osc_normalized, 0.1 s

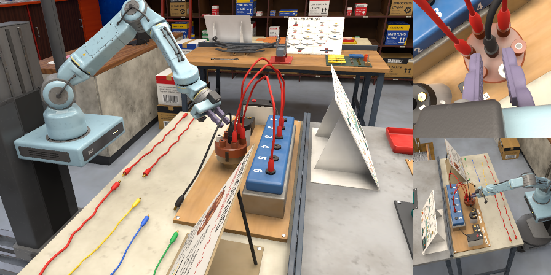R 705 -39 162, 74 -33 -58, -41 -91 0, 22. Base. Camera 943 -998 575, -27 86 -43, 96 29 -3

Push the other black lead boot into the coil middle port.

[-0.056, 0.017, 0.048, 0.014, 0.042, 0.044, 0.40, 0.000, 0.000, 0.000]
